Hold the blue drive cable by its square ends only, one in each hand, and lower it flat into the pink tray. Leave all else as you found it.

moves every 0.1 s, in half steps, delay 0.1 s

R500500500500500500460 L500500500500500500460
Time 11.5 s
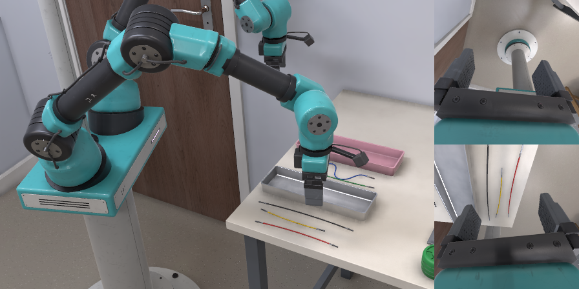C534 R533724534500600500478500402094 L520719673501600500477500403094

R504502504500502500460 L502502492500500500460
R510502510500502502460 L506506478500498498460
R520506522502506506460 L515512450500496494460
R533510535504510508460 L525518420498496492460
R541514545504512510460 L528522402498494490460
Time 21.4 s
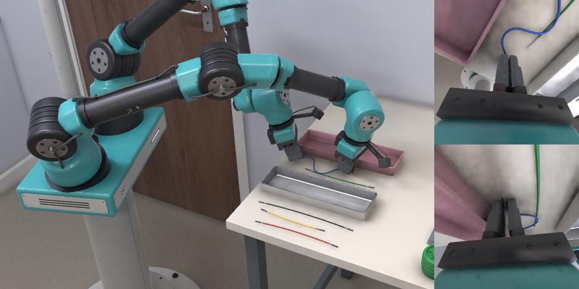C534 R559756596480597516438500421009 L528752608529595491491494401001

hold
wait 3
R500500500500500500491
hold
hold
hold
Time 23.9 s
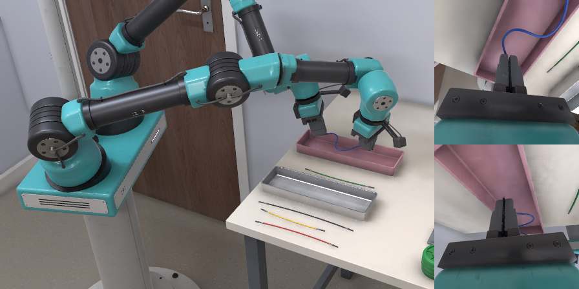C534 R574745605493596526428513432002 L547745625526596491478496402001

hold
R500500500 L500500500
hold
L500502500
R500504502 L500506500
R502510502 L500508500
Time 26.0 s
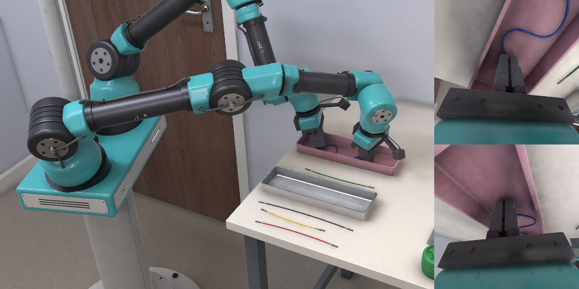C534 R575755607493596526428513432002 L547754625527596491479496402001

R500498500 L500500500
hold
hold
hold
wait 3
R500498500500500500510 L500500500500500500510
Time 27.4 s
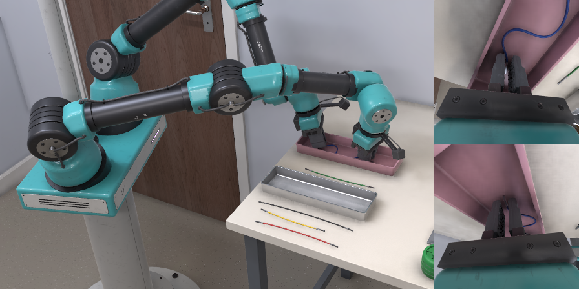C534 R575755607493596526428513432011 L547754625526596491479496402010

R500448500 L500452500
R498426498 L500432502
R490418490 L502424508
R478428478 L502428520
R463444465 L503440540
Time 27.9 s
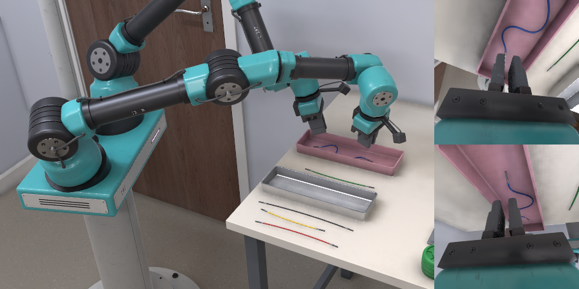C534 R574740606493596526428513432011 L547740626527596490479496402010

R451460453 L505454556
R449474451 L507470560
R453482457 L507482556
R467488471500500500500 L505490542
R480492480 L502492526
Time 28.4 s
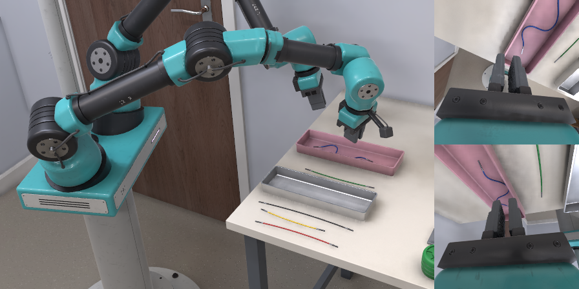C534 R562730595493596526428513432011 L548729639527596490479496402010

hold
R498500498 L500500502
hold
hold
hold
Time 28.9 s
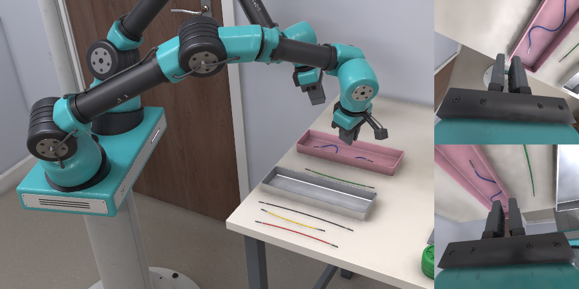C534 R560729592493596526428513432011 L548728643527596491479496402010

hold
hold
hold
hold
hold
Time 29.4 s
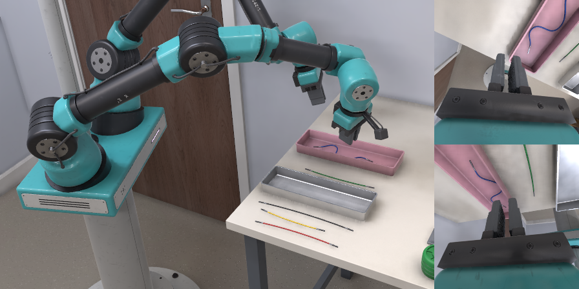C534 R560729592493596526428513432011 L548728643527596491479496402010

done
